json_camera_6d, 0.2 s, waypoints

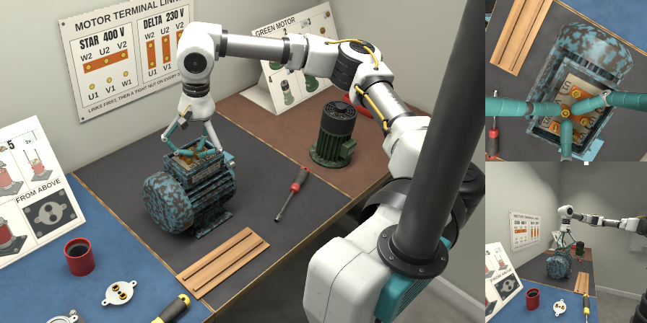R -112 -1 1165, -5 76 65, -68 -50 54, 15, tips 0 -13 167, 12 7 167, -12 7 168. Base. Camera 947, 5 -76 -65
{"arm": {"position": [-0.112, -0.001, 1.165], "rotation": [-0.732, 0.412, -0.543, -0.679, -0.502, 0.535], "gripper": 0.015, "thumb": [0.000, -0.013, 0.167], "index": [0.012, 0.007, 0.167], "middle": [-0.012, 0.007, 0.168]}, "base": [0.000, 0.000, 0.000]}

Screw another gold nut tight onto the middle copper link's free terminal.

{"arm": {"position": [-0.113, 0.000, 1.165], "rotation": [-0.231, 0.618, -0.751, -0.972, -0.188, 0.144], "gripper": 0.004, "thumb": [0.000, -0.009, 0.167], "index": [0.007, 0.004, 0.167], "middle": [-0.007, 0.004, 0.168]}, "base": [0.000, -0.001, 0.000]}
